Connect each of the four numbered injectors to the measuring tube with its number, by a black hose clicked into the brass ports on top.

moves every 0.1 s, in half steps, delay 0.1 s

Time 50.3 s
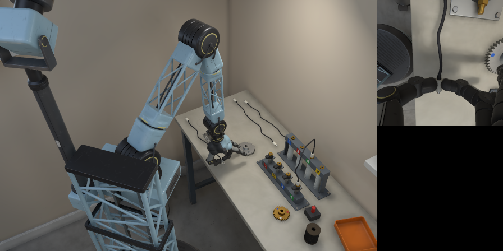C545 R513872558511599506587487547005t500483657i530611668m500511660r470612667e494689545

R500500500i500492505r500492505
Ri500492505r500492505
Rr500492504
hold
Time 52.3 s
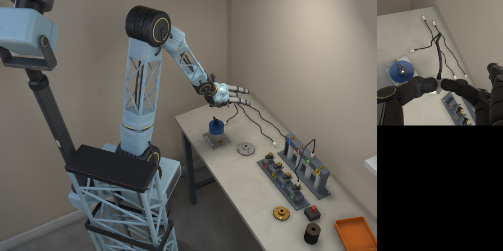C545 R525814603546579542589457484005t500483657i530599675m500511660r470594676e454662524

R560496527524528487500
R558498514524528487500
R555498503525530485500
R555502489526532484500
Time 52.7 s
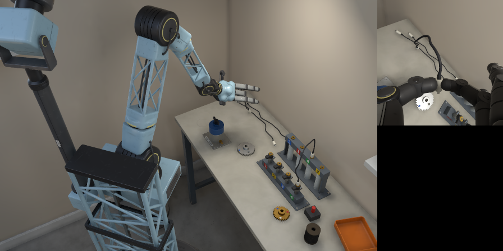C545 R537812608561567543579454459005t500483657i530599675m500511660r470594676e460665531

R557506477529534481500
R563516460529538478500
R566522447530540477500
R566530430532540475500
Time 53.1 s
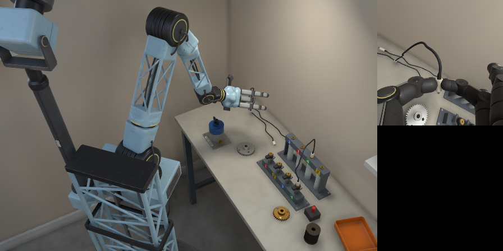C545 R550813602578550537560457432005t500483657i530599675m500511660r470594676e468671538

R566536419532540472500
R563542411532540472500
R554546411529536475500
R543546417525532477500
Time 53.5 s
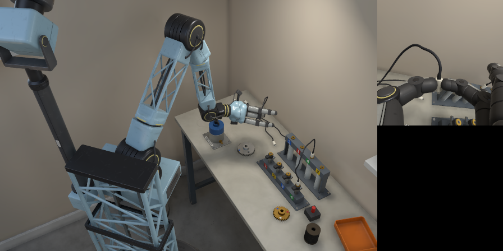C545 R563820586593528522531467411005t500483657i530599675m500511660r470594676e481685552

R536546421523530478500
R528546430524528481500
R521546434522526482500
R515550437525526482500
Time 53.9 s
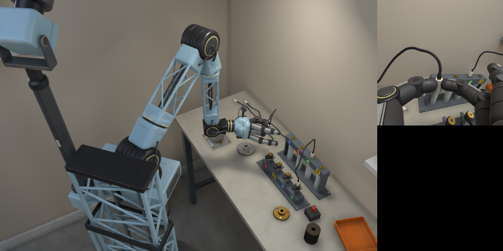C545 R571829570599513506509481402005t500483657i530599675m500511660r470594676e494703562

R508556442526528481500
R506562450524522484500e556598523
R503562456515516490500
R502544469507508496500
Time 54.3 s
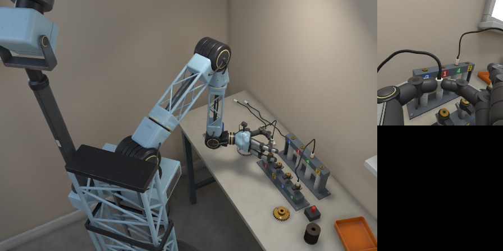C545 R572841558600502491491498400005t500483657i530599675m500511660r470594676e506721568

R501520487
hold
hold
hold
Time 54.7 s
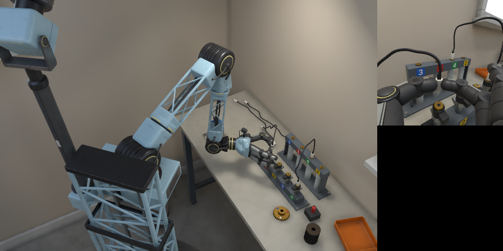C545 R573845555599501489489499401005t500483657i530599675m500511660r470594676e509729569

hold
R499516499500500497500t500520487m500469476
R496532496498500493500t500521486m500467474
R497536497t500522486m500466473
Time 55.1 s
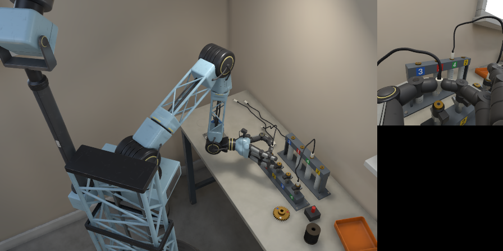C545 R572847555599500488488499401004t500483657i530599675m500511660r470594676e510730569

R499524499498500496500
R499518499
R499520499
R499514501
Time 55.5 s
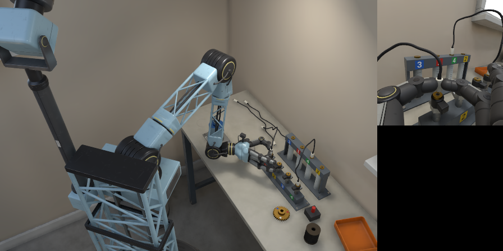C545 R572852555599497488488499401004t500484657i530599675m500511660r470594676e511738572

hold
R501506499
hold
hold
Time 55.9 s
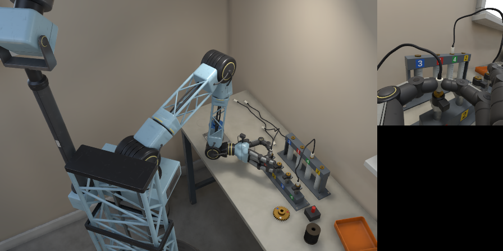C545 R572852555599497488488499401004t500484657i530599675m500511660r470594676e511740573

hold
R501510499
R501514499
R501518499
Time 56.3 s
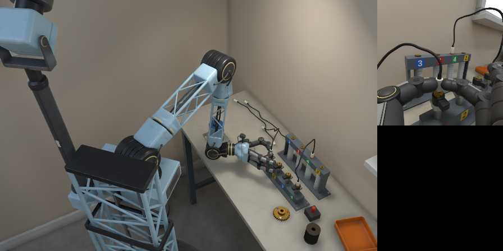C545 R572853555599497488488499401004t500484657i530599675m500511660r470594676e511740573

R501520499
hold
hold
hold
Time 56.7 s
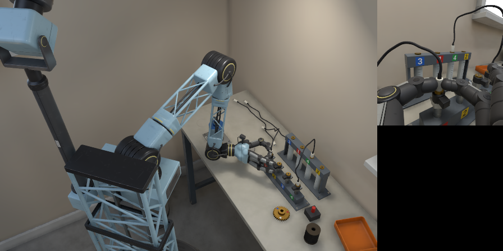C545 R572854555599497488488499401004t500484657i530599675m500511660r470594676e512741573

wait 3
R501512499
R501514499
hold
hold
R501508499
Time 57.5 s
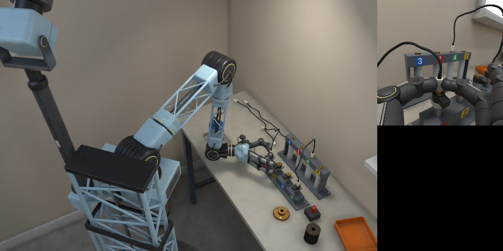C545 R572854555599497488488499401004t500484657i530599675m500511660r470594676e512742573

R501504499
R501500499
R501498499
hold
hold
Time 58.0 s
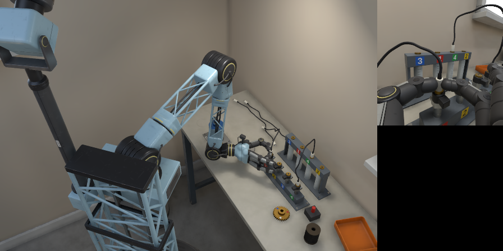C545 R572854555599498488488499401004t500484657i530599675m500511660r470594676e512741573

Rt500512494m500480488
Rt500501500m500499500
Rt500499500m500500501
Rm500501500
Rt500499499
